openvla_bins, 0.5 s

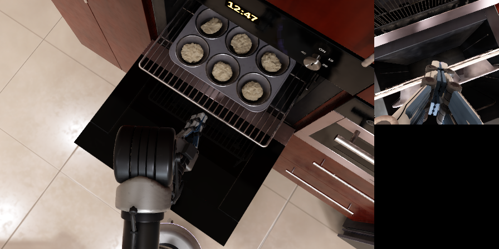R 31 -13 1032, 40 -74 54, -65 -64 -41, 0. Camera 2083, 0 -20 -98

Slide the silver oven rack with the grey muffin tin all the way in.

163 76 140 128 128 128 0
